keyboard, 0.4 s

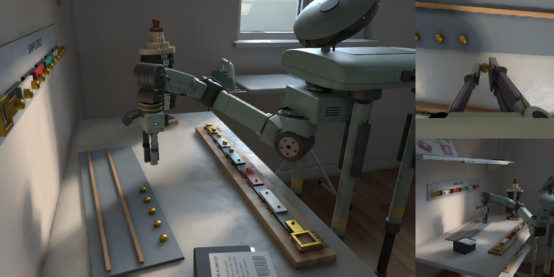R -157 429 927, -1 100 0, -42 0 91, 16. Base. Camera 514, 1 37 93, 100 -2 0

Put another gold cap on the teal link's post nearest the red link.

> d87 r1 w30 q14 x2
